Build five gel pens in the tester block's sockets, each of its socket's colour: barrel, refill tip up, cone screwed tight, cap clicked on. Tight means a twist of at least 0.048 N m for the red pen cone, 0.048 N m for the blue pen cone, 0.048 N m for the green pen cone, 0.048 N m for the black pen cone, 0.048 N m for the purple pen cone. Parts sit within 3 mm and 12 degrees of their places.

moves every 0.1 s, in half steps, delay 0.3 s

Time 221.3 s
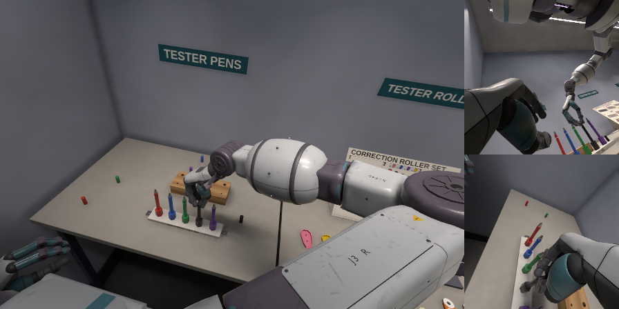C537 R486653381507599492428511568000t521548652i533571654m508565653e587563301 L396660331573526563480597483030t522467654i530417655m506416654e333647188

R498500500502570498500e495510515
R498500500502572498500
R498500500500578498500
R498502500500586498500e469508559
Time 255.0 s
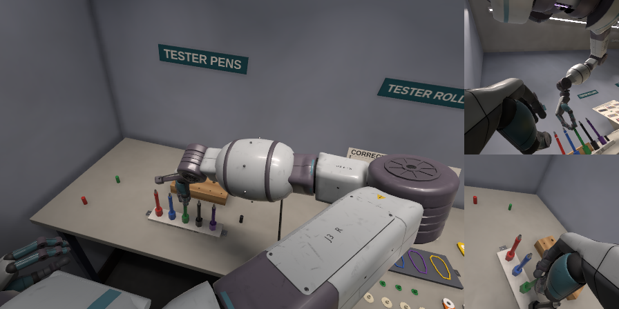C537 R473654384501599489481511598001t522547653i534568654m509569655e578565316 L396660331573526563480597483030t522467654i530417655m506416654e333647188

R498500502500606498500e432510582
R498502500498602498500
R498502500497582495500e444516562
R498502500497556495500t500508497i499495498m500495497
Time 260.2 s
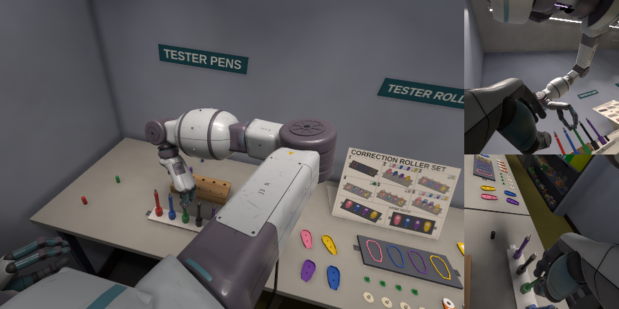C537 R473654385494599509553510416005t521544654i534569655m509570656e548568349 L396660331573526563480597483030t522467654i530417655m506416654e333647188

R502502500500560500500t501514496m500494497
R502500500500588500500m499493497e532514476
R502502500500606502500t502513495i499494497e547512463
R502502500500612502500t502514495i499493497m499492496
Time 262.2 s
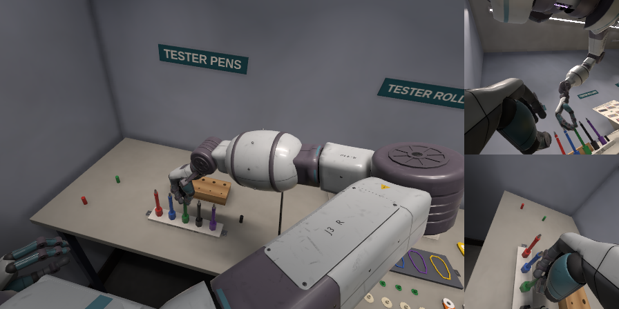C537 R474654384507599492431511572001t522548652i534568654m509569654e579559314 L396659331573526563480597483030t522467654i530417655m506416654e333647188

R498500500500574500500
R498500502502578498500e476514538
R500500502500588498500
R498500502500596498500e453508568
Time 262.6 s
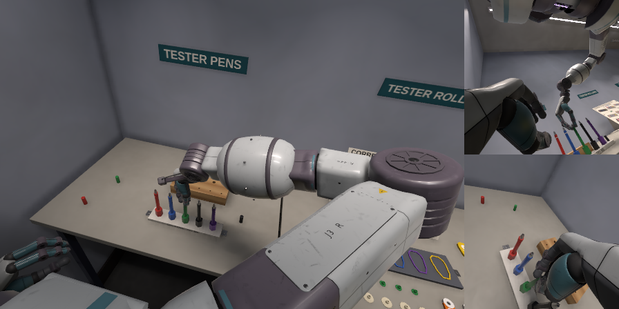C537 R473654384502599489474511596001t521548652i534568654m509570655e578562316 L396660331573526563480597483030t522467654i530417655m506416654e333647188

R498502500500602498500e441506578
R498502502498608498500e432510582
R500502502498594498500
R500502500498570498500t507514495
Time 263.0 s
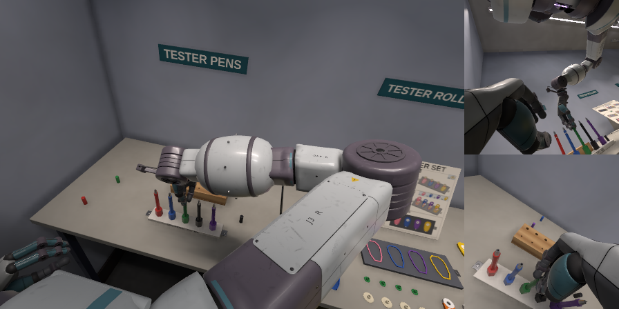C537 R473654384494599491543511590000t518548652i534566654m509570655e569565329 L396660331573526563480597483030t522467654i530417655m506416654e333647188

R500502500498540498500e472506529
Ri499499500m499489496
hold
R500502500498502500500
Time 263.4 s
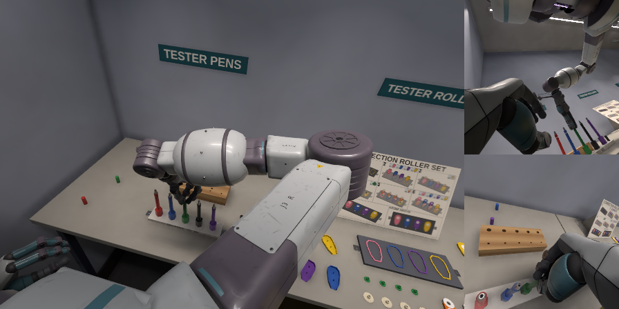C537 R472654385490599495583511555000t517548652i533563652m509571655e560568339 L396660331573526563480597483030t522467654i530417655m506416654e333647188

hold
R502502500498500500500t509515496m499489495
hold
Rt508513497m500491496
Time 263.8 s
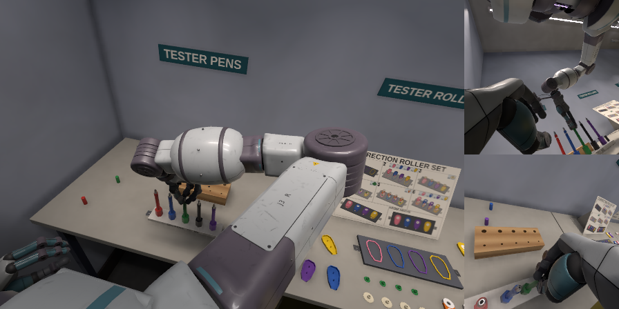C537 R472654385491599495584510554000t517548652i533563653m509570655e559568340 L396660331573526563480597483030t522467654i530417655m506416654e333647188

R500502500498482500500t503505498m500497498
R502504500498458500500t500500499i500501500m500501500
R502504500500448502500t500499499m500501500e534488466
R502502498500446502500i500501500m500501500
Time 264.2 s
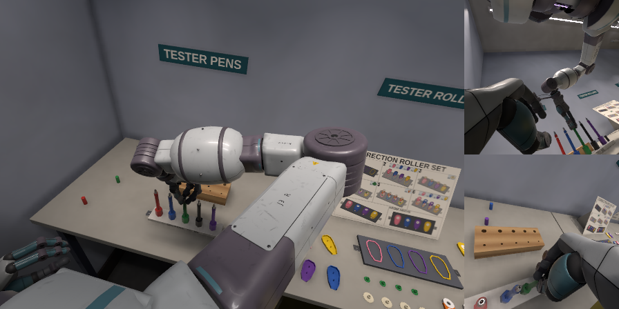C537 R472653384492599494580510559000t517548652i533563653m509570655e560567339 L396660331573526563480597483030t522467654i530417655m506416654e333647188

R500500498500462500500t501500500i500501500m500502500
R500502498t501498500i500503500m500503500
Rt502494500i500509500m500508500
Rt503490501i501514501m500510500
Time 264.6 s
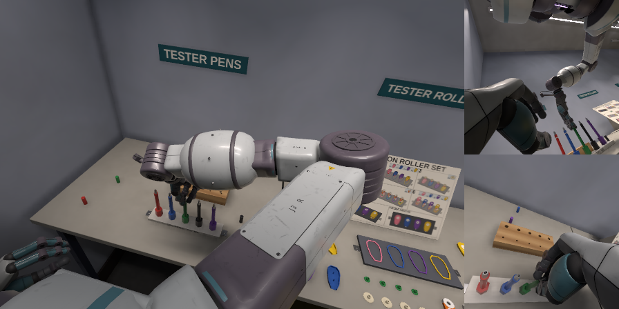C537 R473653384495599491555510583002t516546652i533565653m509571655e566565333 L396659331573526563480597483030t522467654i530417655m506416654e333647188

Rt503493501i500516501m500507499
Rt503497501i500507501m500502499
Ri500501501m500499500
hold
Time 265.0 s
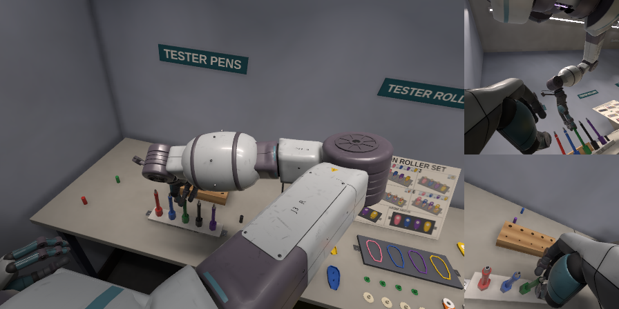C537 R473654384495599491555511583022t519538653i534579654m509581655e566566332 L396660331573526563480597483030t522467654i530417655m506416654e333647188

R500500502500490500500t501500500i500498500
R500500500500470500500e517492479
R502500498500452502500
R502498498500446502500
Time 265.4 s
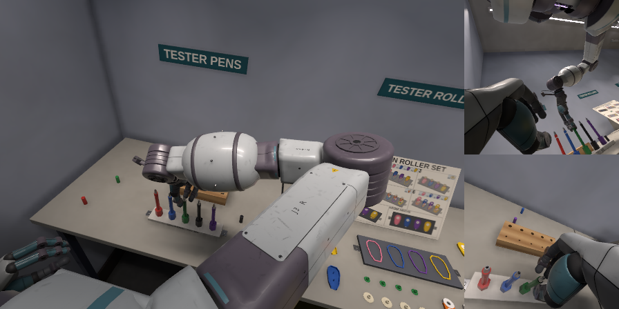C537 R473654384495599491552510585022t521537653i534580655m509580655e567566332 L396660331573526563480597483030t522467654i530417655m506416654e333647188

R502500500500454502500e530496463
R502500502502474500500
hold
hold
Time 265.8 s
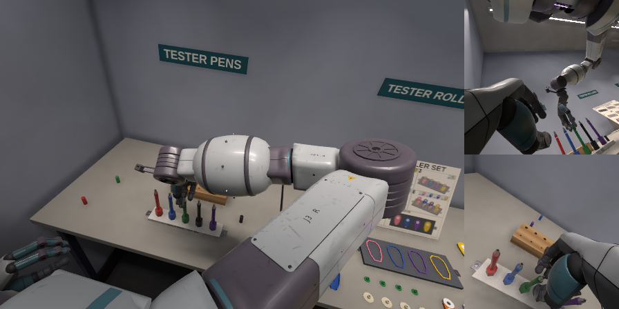C537 R473654384498599489519511598022t521537653i534579654m509580655e573564324 L396660331573526563480597483030t522467654i530417655m506416654e333647188

hold
R498480500500498502500t500498500i500502500m501501499
R496460499500488502500
R494460501500458500500m500501500e516474471
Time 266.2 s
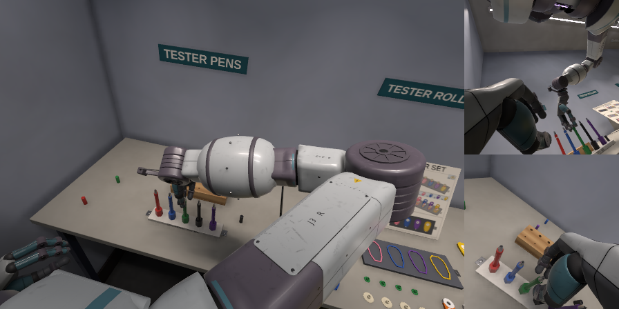C537 R473654384499599490516510598022t521537653i534579654m509580655e573564323 L396660331573526563480597483030t522467654i530417655m506416654e333647188

R491474502498430500500e522474462
R491482504498420500500e522478464
R493486505500422502500e514476472
R491492502500426502500e505476485
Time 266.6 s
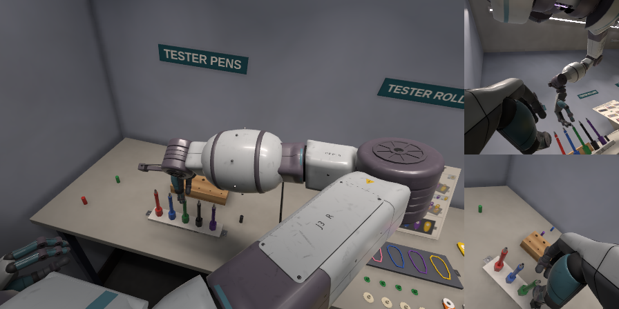C537 R472647384502599489486511598025t521535653i534581654m509581654e576559318 L396659331573526563480597483030t522467654i530417655m506416654e333647188

R491492502500432502500e502480492
R491492502500434502500e498490500
R493494503500436502500
R493498503498436502500e501544513
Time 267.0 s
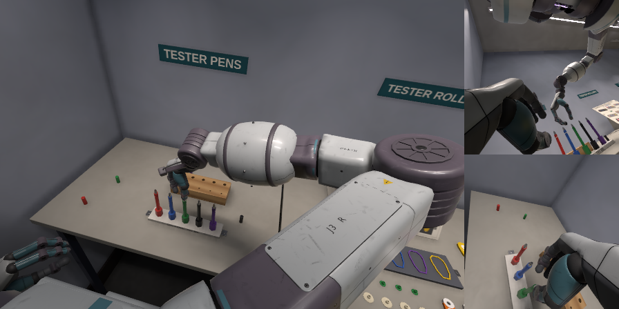C537 R470644385507599492436511576025t521535653i534581654m509581654e578554315 L396660331573526563480597483030t522467654i530417655m506416654e333647188

R493498503498434502500e503570517
R494498501498430502500
R493496503500424500500
R489496502498418500500
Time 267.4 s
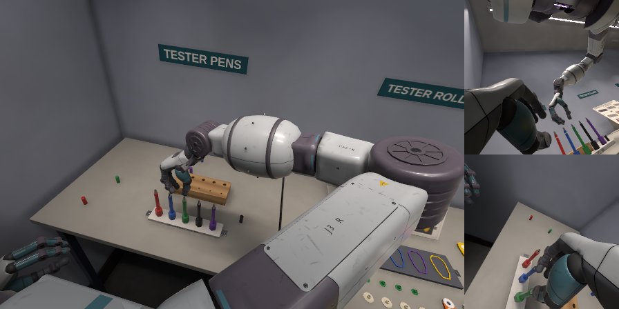C537 R468643385510599496408510537025t521535653i534581654m509581654e577561317 L396660331573526563480597483030t522467654i530417655m506416654e333647188

R490496500498412500500e460528557
R490494500498406500500e450520563
R491494502498402500500e441514567
R491494502498402498500e435508568
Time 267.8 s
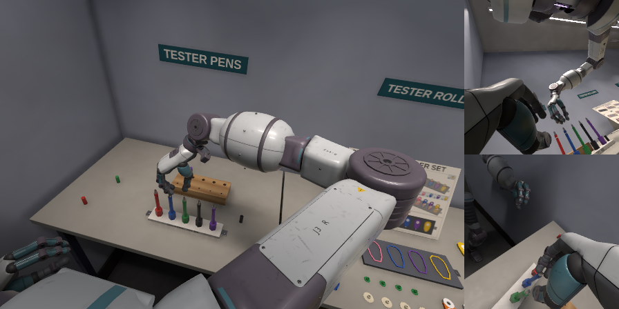C537 R467641386510599503403510477025t521535653i534581654m509581654e572569326 L396660331573526563480597483030t522467654i530417655m506416654e333647188

R489496502498402498500e431502567
R487496501498402498500e430494563
R487496503499402496500e429478559
R487498505501404496500e430476553
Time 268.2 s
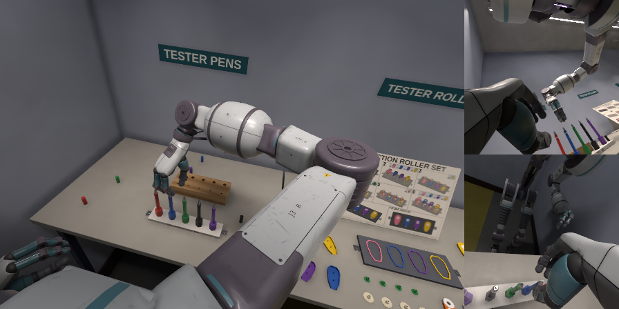C537 R465640387504599509444510418025t521535653i534581654m509581654e559572339 L396660331573526563480597483030t522467654i530417655m506416654e333647188

R485504505501404496500e435486546
R485510505501402496500e437472540
R487528503499420496500e444456531
R493542503501450496500e461468520
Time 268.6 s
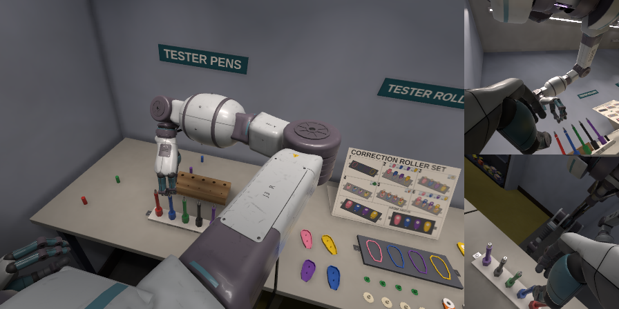C537 R462640388497599511513511401025t521535653i534581654m509581654e546568350 L396660331573526563480597483030t522467654i530417655m506416654e333647188

R498550502500476498500e479500512
R502546500e488516508
R502534500
R500516498
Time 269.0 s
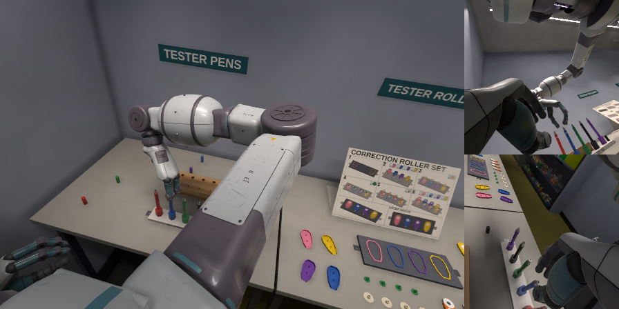C537 R459648388494599508552510415025t521535653i534581654m509581654e537564355 L396659331573526563480597483030t522467654i530417655m506416654e333647188

hold
R500498500
hold
hold
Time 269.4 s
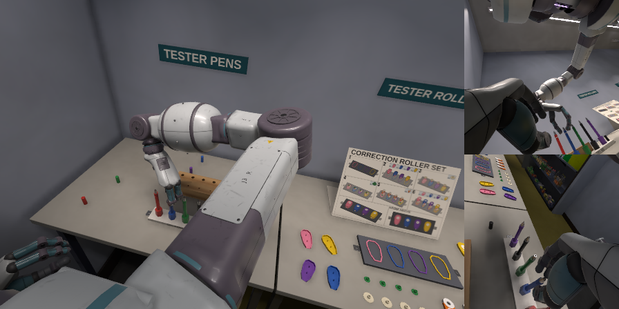C537 R460652388494599508553510416025t521535653i534581654m509581654e537566355 L396660331573526563480597483030t522467654i530417655m506416654e333647188

hold
hold
R500500500
hold
hold
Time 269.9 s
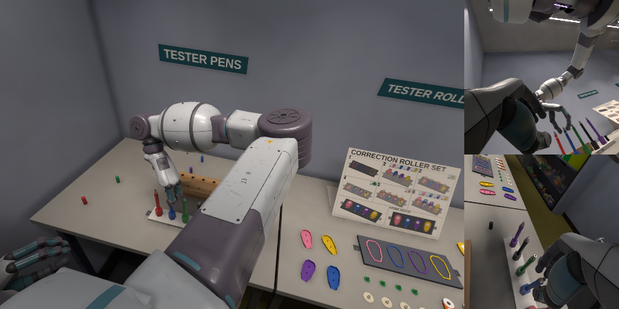C537 R460652388494599508553510416025t521535653i534581654m509581654e537566355 L396660331573526563480597483030t522467654i530417655m506416654e333647188

R498506502t500503500i500497500m500497500
R495510503t500504500i500496500m500495500
Rt500504500i500496500m500495500
Rt500504500i500496500m500495500
Rt500503500i500496500m500495500
Rt500503500i500496500m500495500
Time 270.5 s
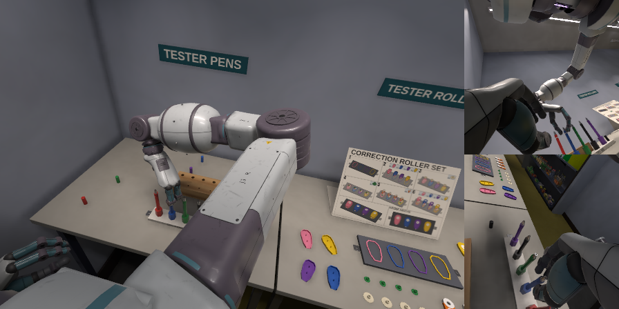C537 R459654389494599508553510416018t521539653i534577654m509577655e536567356 L396660331573526563480597483030t522467654i530417655m506416654e333647188

Rt500503500i500495500m500495500
Rt500504500i500495500m500495500
Rt500504500i500495500m500495500
R500500500500512500500t500499500i500495500m500500499
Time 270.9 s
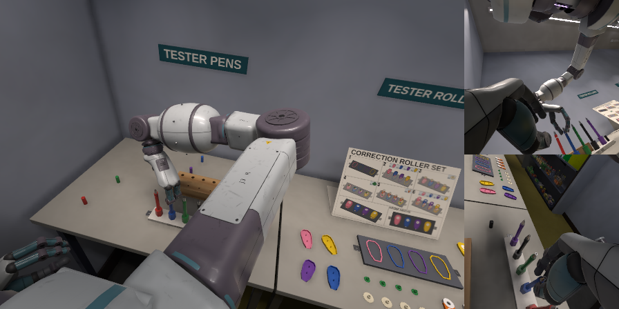C537 R459654389494599508553510416009t522542653i534572655m509571655e536567356 L396660331573526563480597483030t522467654i530417655m506416654e333647188

R500502500500534500500t500503499i499499499m500497498
R500502500500564500500t501510497i499497498m500495497e523510488
R502502502500592500500t502516495i498495497m499492496e537510479
R504500501500608500500t502516495i499494498m499492497e554512466
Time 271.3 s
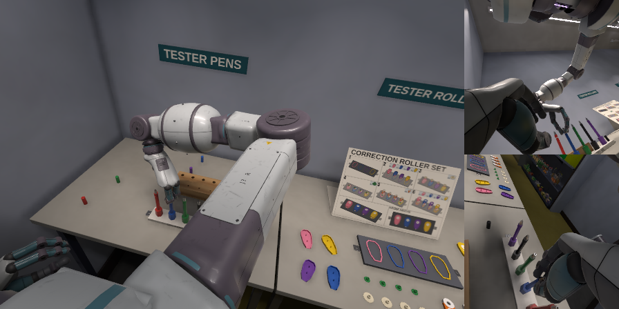C537 R459654389496599509542510410006t521543653i534568655m509570655e537568355 L396660331573526563480597483030t522467654i530417655m506416654e333647188

R502500498500612502500m499492496e566510457
R502502498502612502500i499493498m500492497e572504450
R502502498502614502500i498492497e573498442
R504500501502612502500
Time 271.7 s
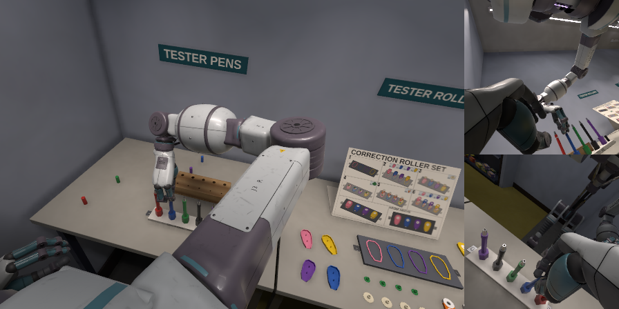C537 R460654389504599510469511406001t521547652i534569654m508568654e547569349 L396660331573526563480597483030t522467654i530417655m506416654e333647188

R504500501501606504500e564482440
R502502498501600504500
R502500498502588502500e543462450
R500500498502578502500
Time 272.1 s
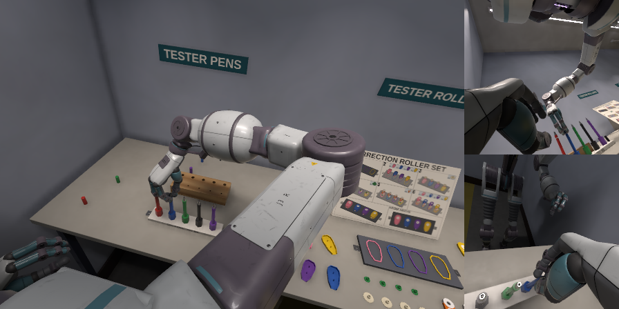C537 R460654388511599504409511459001t521546653i534568654m509567654e561567337 L396660331573526563480597483030t522467654i530417655m506416654e333647188

R500500500502572502500e514444472
R500500498502564502500
R500498498502556500500
R500500498502552500500
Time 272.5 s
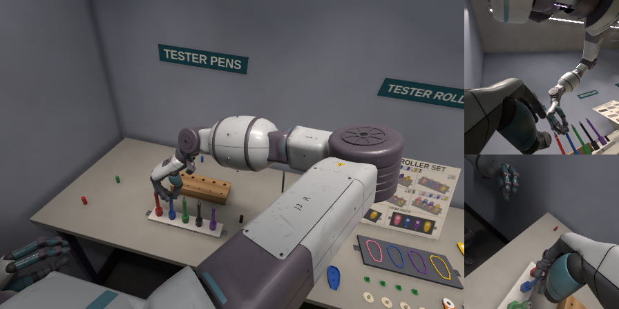C537 R460654388511599497403511520001t522546653i534568654m509567654e567557329 L396660331573526563480597483030t522467654i530417655m506416654e333647188

R500500498502552500500e506494489
R500500500502556500500e517526489
R502500500502560500500
R500500500500560500500
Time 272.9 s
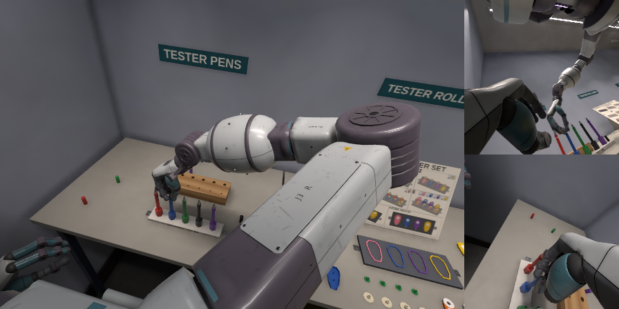C537 R460654387508599493419511557001t522546653i534568654m509567654e567549327 L396659331573526563480597483030t522467654i530417655m506416654e333647188

R498500500500562498500
R496500499500572498500e487522522
R498500500502580498500
R498500500502588498500e462514545
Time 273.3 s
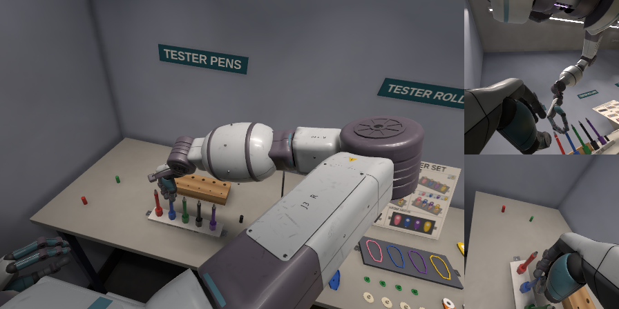C537 R460654387504599490453511587001t522546653i534568654m509567654e569555327 L396660331573526563480597483030t522467654i530417655m506416654e333647188

R498500500500596498500
R496500501498604498500e430510569
R496502501498610498500e419512573
R498500500499600496500
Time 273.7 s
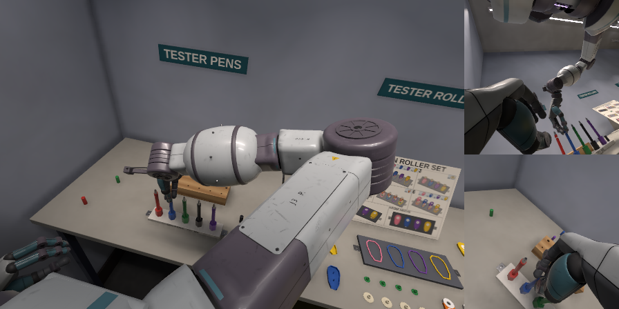C537 R460654387497599489516511598001t522546653i534568654m509567654e562559336 L396659331573526563480597483030t522467654i530417655m506416654e333647188

R498500500499578496500e441516547
R498500498498552498500t501508498i499496499m500496499
R498500498498524498500t500501500i500499500m500499500
Rt500499500i500501500m500501500
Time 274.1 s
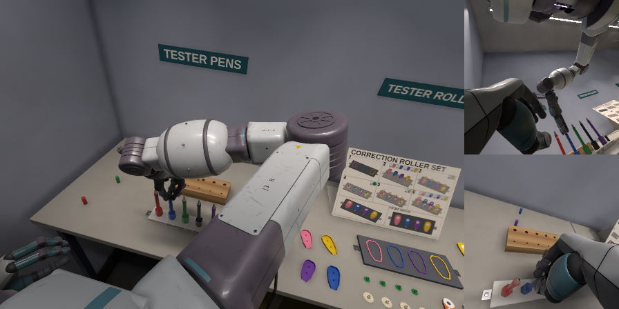C537 R459654388490599494577511563001t522546653i534568654m509567654e548563348 L396660331573526563480597483030t522467654i530417655m506416654e333647188

hold
R500502500t500500499i500501499m500501499
Rt500499500i500501500m500501500
Rt500496500i500505500m500505500
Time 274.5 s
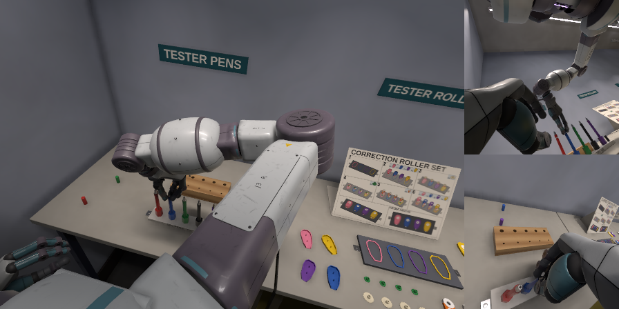C537 R459654388491599494583511554005t521544653i534570655m509569655e546563349 L396660331573526563480597483030t522467654i530417655m506416654e333647188

Rt500491500i500510500m500512500
Rt500493501i500510500m500513500
Rt500497500i499507500m500509500
Ri499501500m500501500
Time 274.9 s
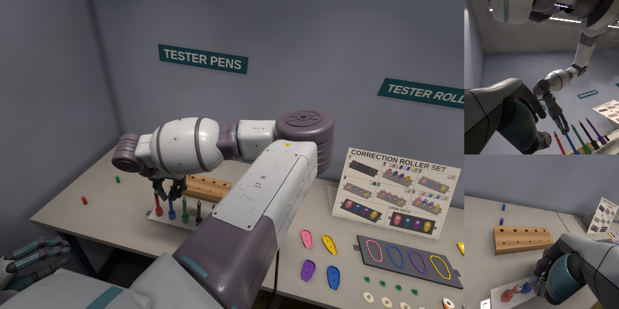C537 R459654388491599494583511554014t521540653i534575654m509574654e546563349 L396660331573526563480597483030t522467654i530417655m506416654e333647188

Ri500498500m500497500
R500500500500494500500
R500498500500472500500
R500496498500446500500e532480474
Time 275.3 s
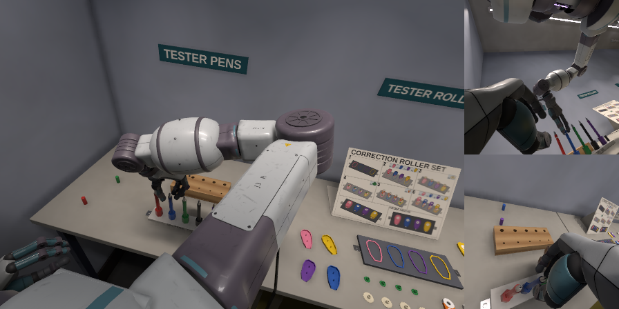C537 R459654388491599494583511554023t521537653i534580654m509581654e546563349 L396660331573526563480597483030t522467654i530417655m506416654e333647188

R502494498500416500500
R504492499500398500500e572478437
R504492499502394502500e574480430
R504492499502396502500e570486429
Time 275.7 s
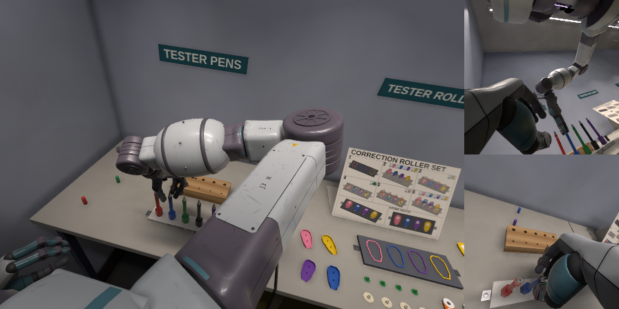C537 R459653388495599490556511582021t521537653i534579654m509579654e552560344 L396660331573526563480597483030t522467654i530417655m506416654e333647188

R502494498500406502500e558490438
R502494502499414504500
R502496502499422504500e531484461
R504498501499432504500e515474475
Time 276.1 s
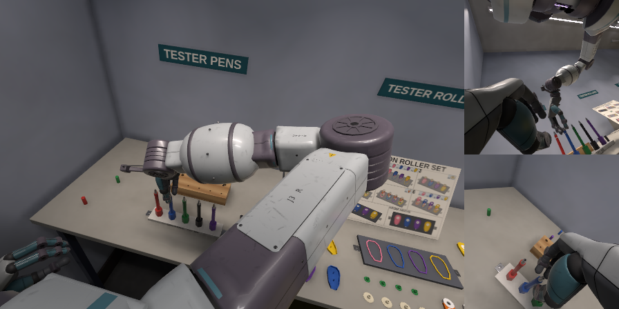C537 R460652387503599489484511598021t521537653i534579654m509579654e565556331 L396659331573526563480597483030t522467654i530417655m506416654e333647189

R502496502500438502500e500462488
R502498502500442502500
R500498502500444502500
R502502502500444502500
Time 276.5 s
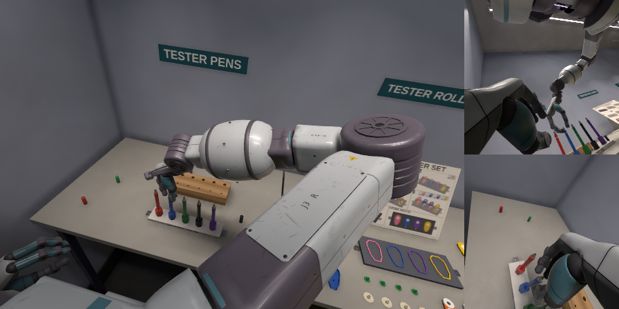C537 R460651387508599492436511576021t521537653i534579654m509579654e568551326 L396660331573526563480597483030t522467654i530417655m506416654e333647188

R502500502500444502500e512552502
R502500500498444502500
R502502498498440500500
R500496502500434500500
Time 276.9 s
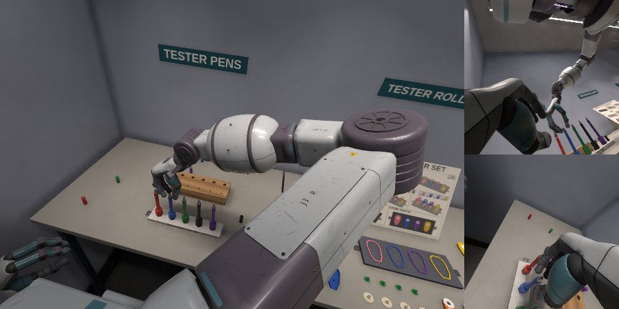C537 R460651388510599496410510542021t521537653i534579654m509579654e569554326 L396660331573526563480597483030t522467654i530417655m506416654e333647188

R498502502498428500500
R500502502498422500500e469540539
R500504502498410500500
R500504502498400500500e443526560
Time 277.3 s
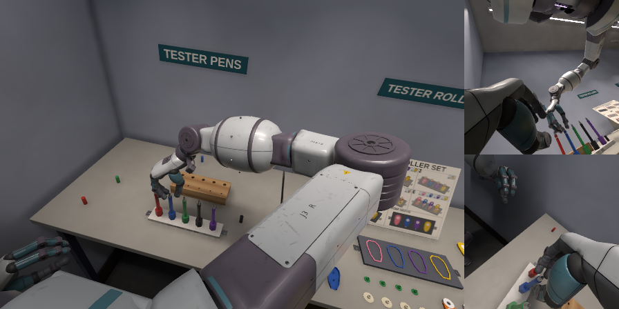C537 R460651388510599501401510494021t521537653i534579654m509579654e568566330 L396660331573526563480597483030t522467654i530417655m506416654e333647188

R498508500496394497500
R498504502499390496500e425508564
R496506501500388498500e424500560
R496506499500386498500
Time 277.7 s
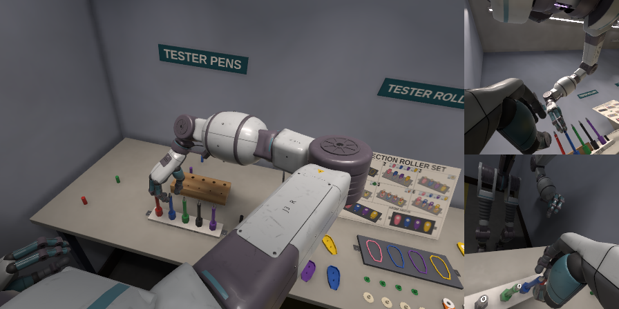C537 R460652389506600508430510429021t521537653i534579654m509579654e558572341 L396660331573526563480597483030t522467654i530417655m506416654e333647188

R498508498499386496500e431492547
R500506502501392494500i500499500m500498500e439482538
R500504502501414494500t500503500i500496500m500495500
R500504498501440496500
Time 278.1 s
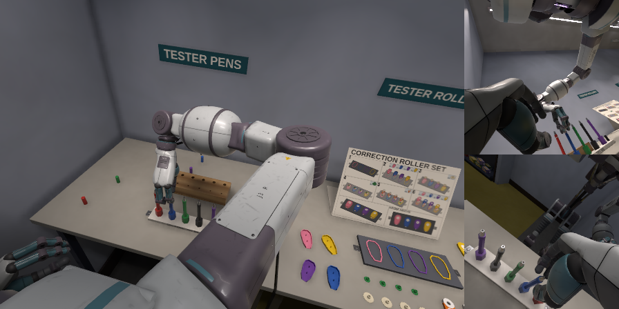C537 R459653389497599510507510401021t521537653i534579654m509579654e544572352 L396660331573526563480597483030t522467654i530417655m506416654e333647188

R500500500500468498500i500496500m500495500e484490509
R502502500500490498500t500503500i499496500m500495500
Ri500496500m500495500
R500500500t500503500i500496500m500495500
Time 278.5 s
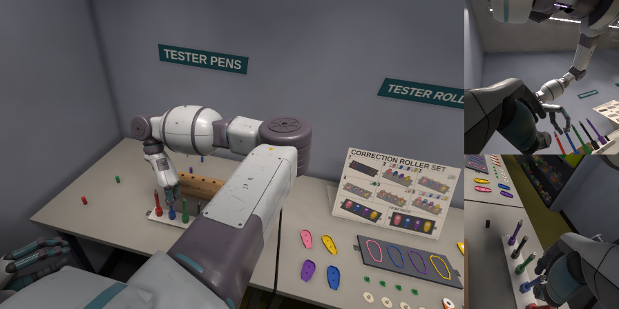C537 R459654389493599508552510416014t522540653i534575654m509574654e538570355 L396660331573526563480597483030t522467654i530417655m506416654e333647188

Rt500503500i500496500m500495500
Rt500503500i500496500m500495500
Rt499500500i499500500m500499499
Rt500506498i499498499m500497498
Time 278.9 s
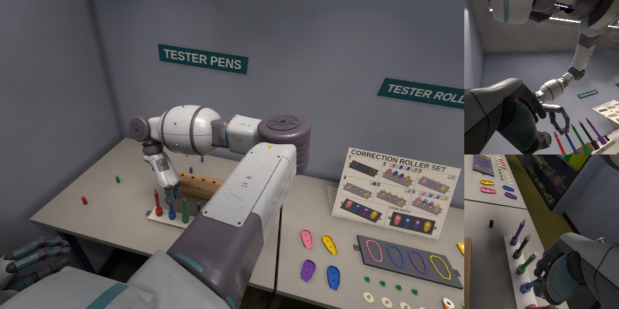C537 R459654389494599508553510416007t522543653i534571655m509569655e537570355 L396660331573526563480597483030t522467654i530417655m506416654e333647188

Rt501513496i499495498m499495497
Rt502515495i499493497m499493496
hold
Ri498493498m500493497
Rt500508498i499495499m500495499
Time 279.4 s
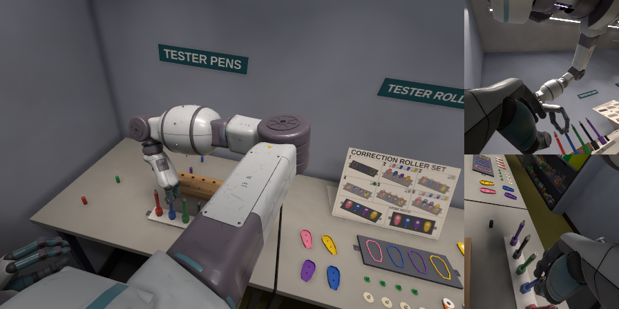C537 R459654389494599508553510416002t522546652i534569654m509567654e537570355 L396660331573526563480597483030t522467654i530417655m506416654e333647188

R500498500500514500500m500495498
R500500500500538500500i499494498
R500502500500568500500t501510497m499494497e523510486
R502500500500594500500t501511497i498494498
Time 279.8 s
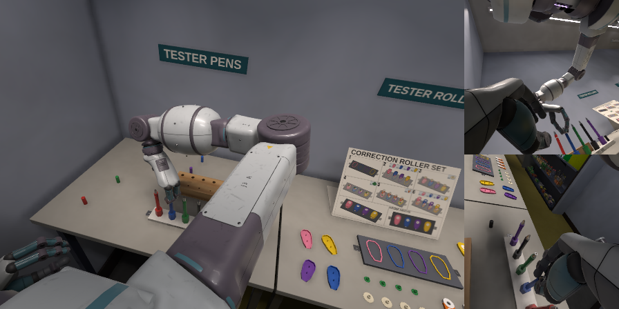C537 R459654389495599509549510414003t522545653i534569655m509567655e537570355 L396660331573526563480597483030t522467654i530417655m506416654e333647188

R502500500500608500500t501513496i498493497m499494497e554512466
R504502501500612502500t501514495i498492497m500493497e567508455
R504500501502614502500t501515495
R502500498502614502500e576500440
